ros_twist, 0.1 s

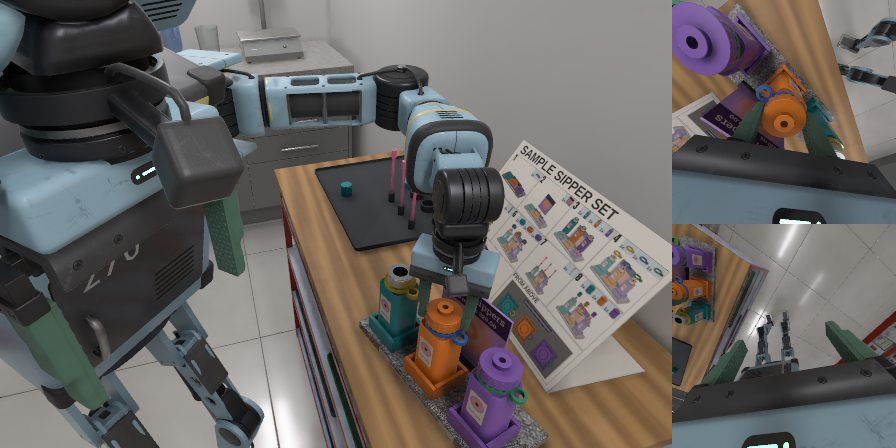R 396 -174 458, 0 0 -100, 0 -100 0, 110. L 505 181 171, -1 -1 -100, -100 -3 1, 54. Base. Camera 587 -290 658, -40 71 -57, 88 48 -2

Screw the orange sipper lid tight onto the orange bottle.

right_twist: {linear: {x: 0.000, y: 0.000, z: 0.000}, angular: {x: 0.00, y: 0.00, z: 0.00}}
right_gripper: {position: 0.110}
left_twist: {linear: {x: 0.005, y: 0.000, z: -0.001}, angular: {x: 0.02, y: -0.01, z: -2.05}}
left_gripper: {position: 0.044}
cmd_vel: {linear: {x: 0.000, y: 0.000}, angular: {z: 0.00}}
